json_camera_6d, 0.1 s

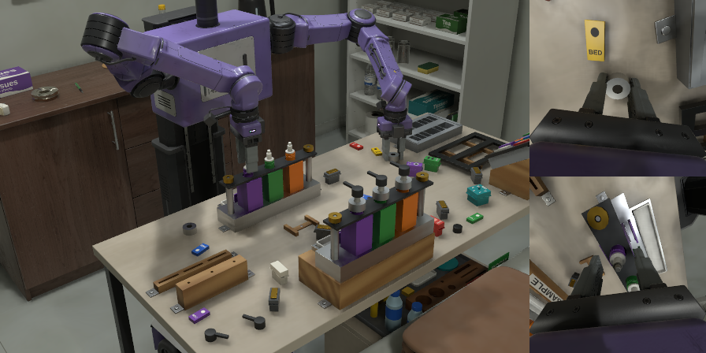R -44 -35 1683, 4 88 47, -39 -42 82, 50. L 391 -65 2016, 5 88 47, 99 -10 9, 34. Base. Camera 926, -5 -88 -47
{"right": {"position": [-0.044, -0.035, 1.683], "rotation": [-0.920, 0.217, -0.326, -0.390, -0.420, 0.820], "gripper": 0.050}, "left": {"position": [0.391, -0.065, 2.016], "rotation": [-0.126, -0.464, 0.877, 0.991, -0.101, 0.089], "gripper": 0.034}, "base": [0.000, 0.000, 0.000]}

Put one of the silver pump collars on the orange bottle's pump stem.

{"right": {"position": [-0.044, -0.040, 1.681], "rotation": [-0.920, 0.217, -0.326, -0.389, -0.420, 0.820], "gripper": 0.050}, "left": {"position": [0.391, -0.070, 2.014], "rotation": [-0.127, -0.463, 0.877, 0.991, -0.102, 0.089], "gripper": 0.024}, "base": [0.000, 0.000, 0.000]}
